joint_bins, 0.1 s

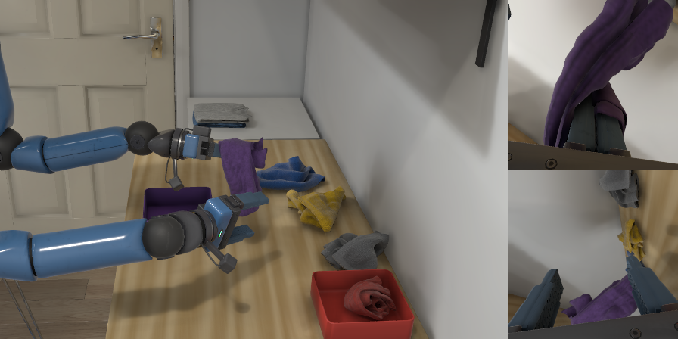R joints -6 5 91 65 -35 -140, 638 -42 967, 78 60 -17, -30 12 -95, 74. L joints -10 -2 107 9 -20 16, 630 109 1031, 97 -22 -9, 17 90 -41, 6. Torso joints 707. Base. Camera 501 -1135 1590, 11 90 -43, 99 -11 3

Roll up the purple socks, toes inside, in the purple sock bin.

133 132 124 137 111 116 212 128 128 128 128 128 128 11 128 128 128 128
